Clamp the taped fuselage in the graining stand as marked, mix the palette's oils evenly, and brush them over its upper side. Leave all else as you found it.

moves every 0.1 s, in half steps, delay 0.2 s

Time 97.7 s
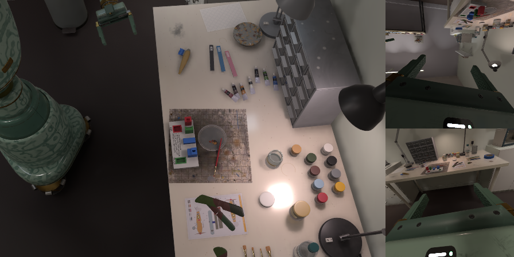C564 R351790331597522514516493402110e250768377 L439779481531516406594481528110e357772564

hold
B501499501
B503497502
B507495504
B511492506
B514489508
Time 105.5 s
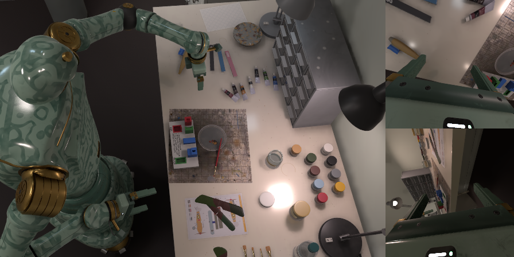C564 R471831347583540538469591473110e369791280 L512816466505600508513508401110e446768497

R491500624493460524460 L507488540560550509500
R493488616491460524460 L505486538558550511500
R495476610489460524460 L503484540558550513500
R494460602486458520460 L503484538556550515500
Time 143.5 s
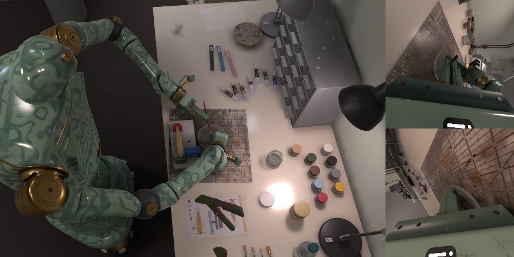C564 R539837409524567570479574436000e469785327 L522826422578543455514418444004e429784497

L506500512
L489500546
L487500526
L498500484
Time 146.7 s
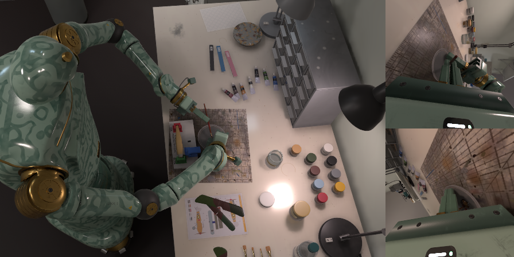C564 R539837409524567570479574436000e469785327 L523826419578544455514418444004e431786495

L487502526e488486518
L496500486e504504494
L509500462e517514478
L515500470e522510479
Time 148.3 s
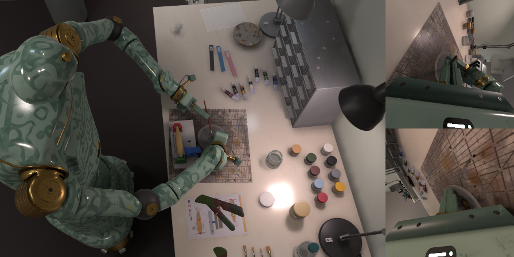C564 R539837409524567570479574436000e469785327 L522826423578543455513418445004e429784497

L506502508
L491502540
L489502536
L496500514
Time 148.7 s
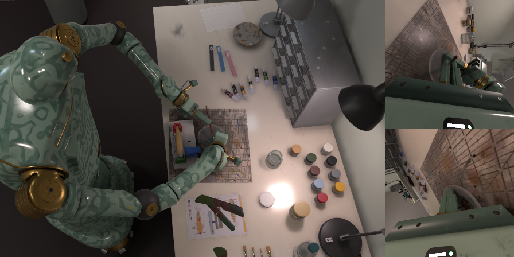C564 R539837409524567570479574436000e469785327 L524826419578544455514418444004e432786494

hold
hold
L500502488e508502494
L501502474e514508486
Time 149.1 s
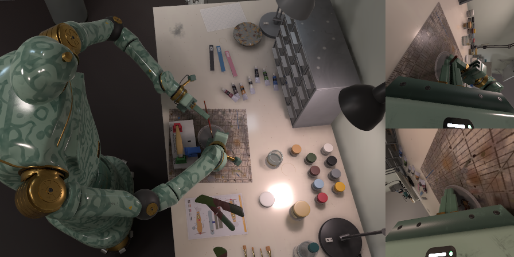C564 R539837409524567570479574436000e469785327 L522826423578544455514418444004e429784497

L509502464e520512480
L515502472
L502502512
L485502546
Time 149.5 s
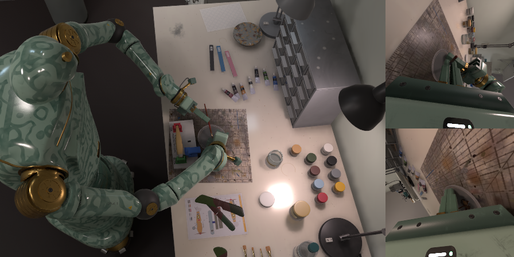C564 R539837409524567570479574436000e469785327 L523826419578544455514418444004e432785495

L485502526
L494500484
L507500462
L513502472
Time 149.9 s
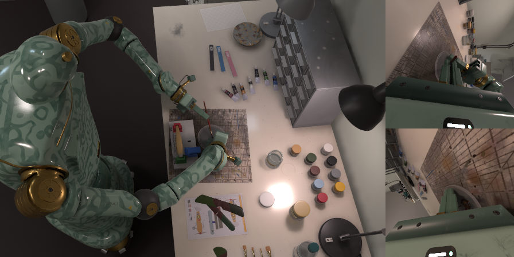C564 R539837409524567570479574436000e469785327 L522826423578543455513418445004e429784497

L502502512
L487502546
L485502526
L494500486e504502496
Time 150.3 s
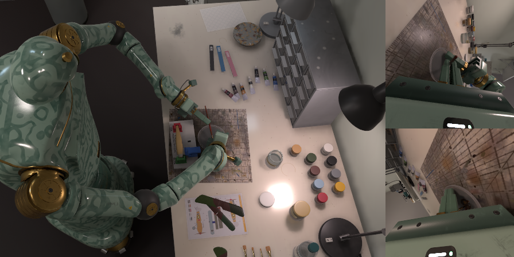C564 R539837409524567570479574436000e469785327 L523826419578544455514418445004e431786495

L507500464e522510481
L513502472e522508481
L502502512
L487502544
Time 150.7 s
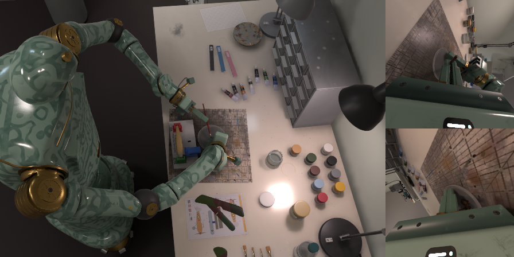C564 R539837409524567570479574436000e469785327 L522826419578544455514418444004e431785495

L487502524
L494500486
L505500466
L513502472
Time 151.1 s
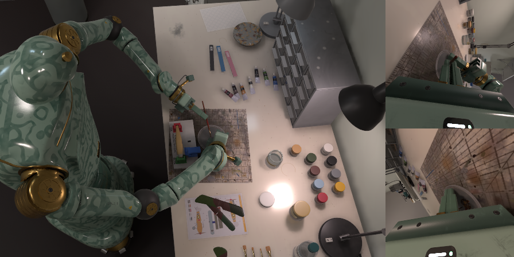C564 R539837409524567570479574436000e469785327 L521826423578543455513418445004e428784497

L504502510
L487502542
L485502524
L494500486
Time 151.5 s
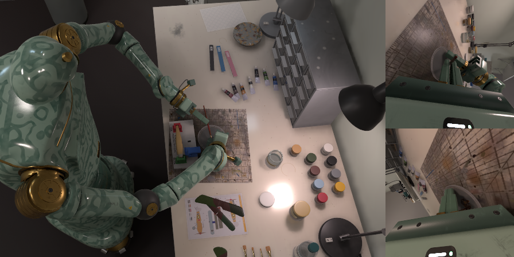C564 R539837409524567570479574436000e469785327 L522826419578544455514418444004e430786495

L507502466
L513502474
L504502512
L493502542e487478526
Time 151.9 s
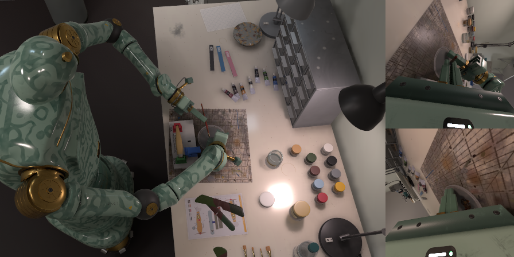C564 R539837409524567570479574436000e469785327 L520826419578544455514418444004e429786495

L491502524e492484516
L496500486
L507502466
L515502472
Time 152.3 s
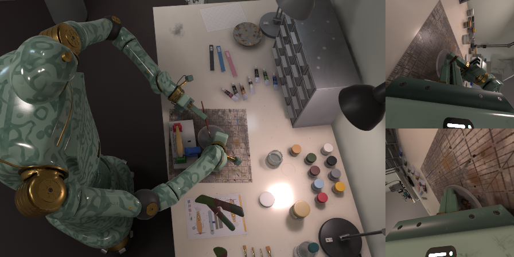C564 R539837409524567570479574436000e469785327 L520826423578543455513418445004e428784497

L506502512
L491502542
L489502524
L496500486
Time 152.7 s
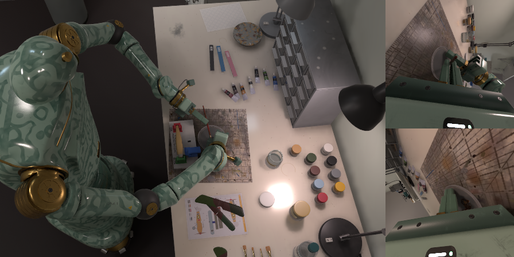C564 R539837409524567570479574436000e469785327 L521826419578544455514418445004e430785495

L509502466
L515502474
L504502512
L491502542
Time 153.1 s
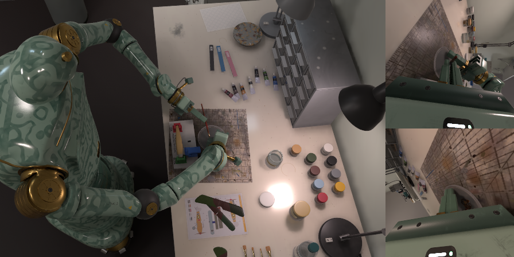C564 R539837409524567570479574436000e469785327 L520826419578543455514418444004e429786495

L491502524
L496500486e508502496
L507502466
L515502472
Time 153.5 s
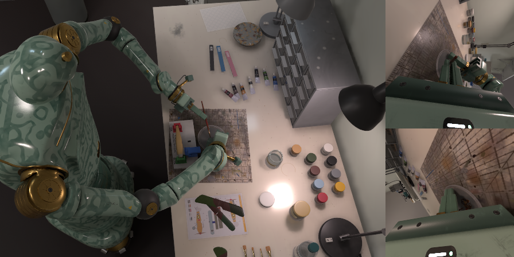C564 R539837409524567570479574436000e469785327 L520826423578543455513418445004e427785497

L506502512
L493502542
L489502522
L496500486
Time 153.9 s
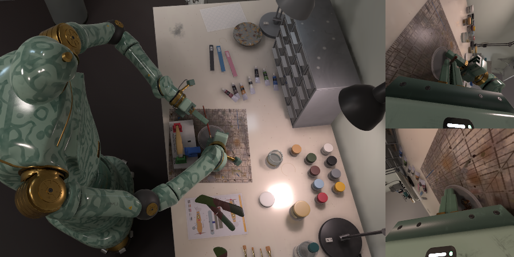C564 R539837409524567570479574436000e469785327 L521826420578543455514418445004e430786495

L509502468
L517502472
L506502506
L493502536
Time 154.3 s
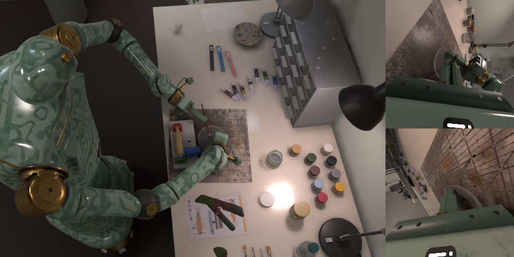C564 R539837409524567570479574436000e469785327 L521826419578544455514418444004e429786495

L491502536
hold
hold
hold
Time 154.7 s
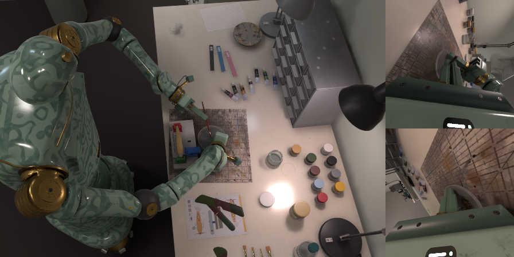C564 R539837409524567570479574436000e469785327 L520826423578543454513418445004e428784497

R498512500 L504502486e512500494
R498514500 L505500470502498502500
R498516500 L515500462
L521500469500500502500
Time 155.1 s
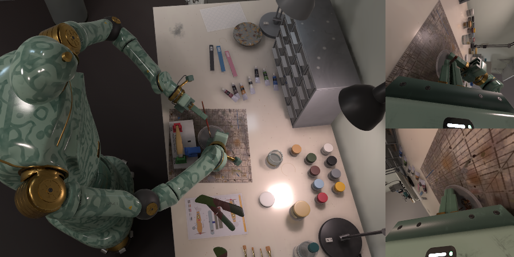C564 R539837409524567570479574436000e469785327 L520826422578543455514418445004e428784497

L508502512
L491502548
L489502528
L500500484
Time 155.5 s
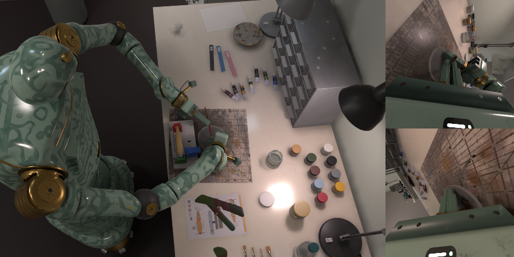C564 R539837409524567570479574436000e469785328 L523826418578545455515418444004e432786494

L515500460
L521502467
L508502512
L491502550e483474534
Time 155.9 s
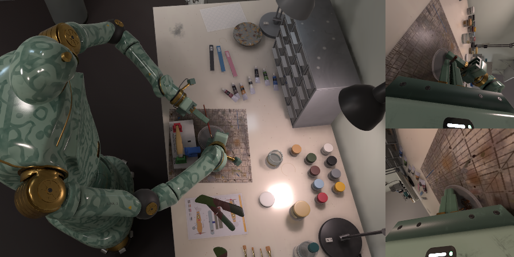C564 R539837409524567570479574436000e469785328 L523826418578545455515418444004e432786494

L489502530
L500500484
L513500462
L519502470
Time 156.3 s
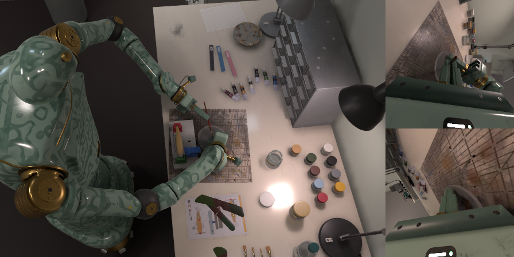C564 R539837409524567570479574436000e469785327 L522826422578544455514418445004e430784497

L506502514
L491502548
L491502528
L500502484
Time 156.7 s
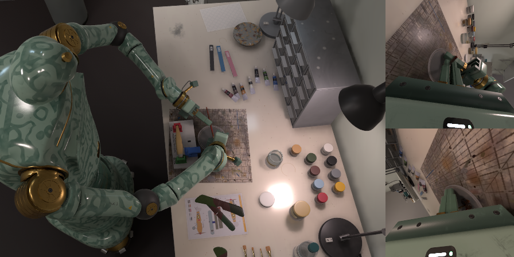C564 R539837409524567570479574436000e469785327 L524826418578544455515418444004e433785494

L513502464
L519502474
L506502512
L491502544
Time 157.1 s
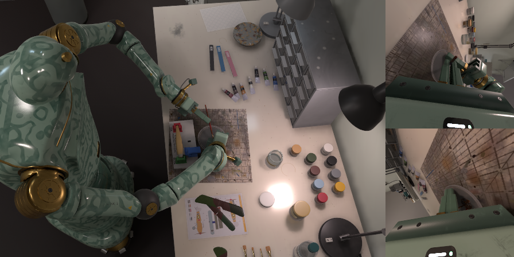C564 R539837409524567570479574436000e469785327 L524826418578544455515418444004e432786494

L491502526e490484520
L500500486
L511500466
L517502474
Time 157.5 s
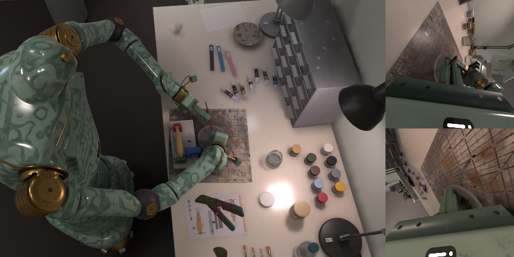C564 R539837409524567570479574436000e469785327 L524826422578544455514418445004e431784496

L506502512
L489502542
L489502524
L498500486
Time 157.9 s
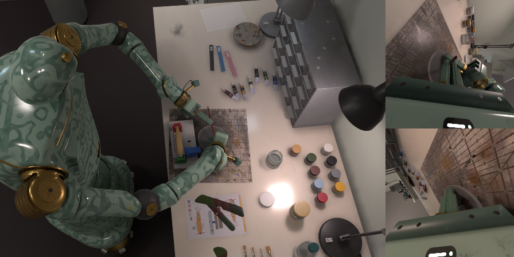C564 R539837409524567570479574436000e469785327 L525826419578544455515418444004e434785494

L509500466
L515502472
L506502512
L491502544
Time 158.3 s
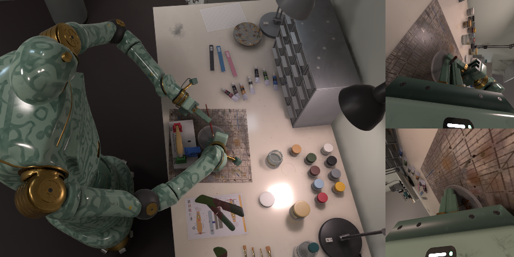C564 R539837409524567570479574436000e469785327 L524826419578545455515418444004e433785494

L489502524
L496502484e506502494
L509502466
L515502472500500502500
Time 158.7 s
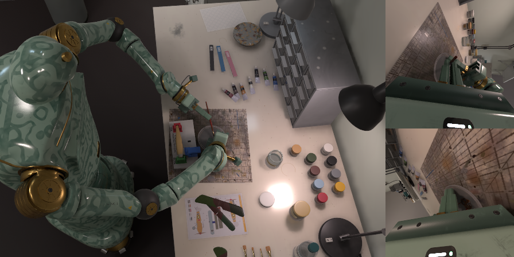C564 R539837409524567570479574436000e469785327 L524826422578544455515418445004e431784496

L506502512
L491502544
L487502524
L496500484
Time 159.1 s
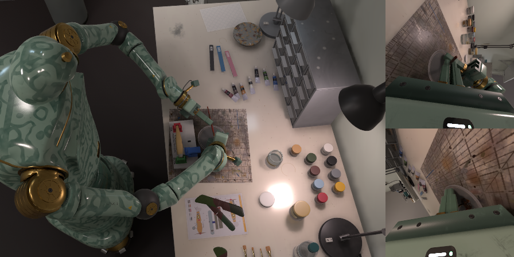C564 R539837409524567570479574436000e469785327 L525826419577545455515418445004e434785494

L509500464
L517502472
L506502512
L489502544
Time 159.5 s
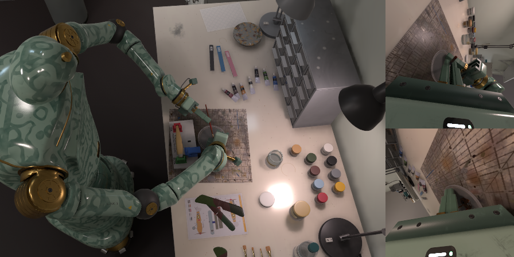C564 R539837409524567570479574436000e469785327 L524826418577545455515418444004e433785494

L489502526
L498502484
L509502464e520512480
L515502472e524506481
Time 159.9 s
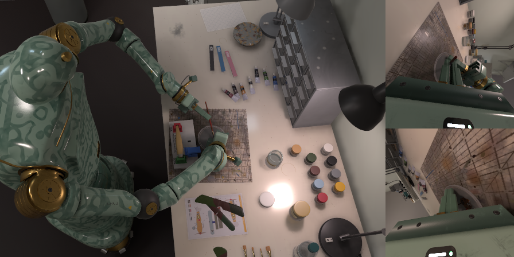C564 R539837409524567570479574436000e469785327 L524826422578545455515418445004e431784496

L506502508
L493502538
L491502534
L498500514
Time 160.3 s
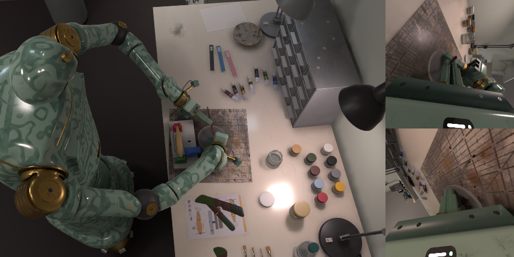C564 R539837409524567570479574436000e469785327 L525826418577545455515418445004e434785494

hold
hold
L502502502
hold
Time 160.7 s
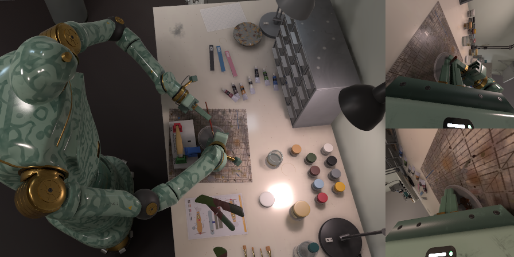C564 R539837409524567570479574436000e469785327 L524826422577545455515418445004e431783496

hold
hold
hold
L502504502
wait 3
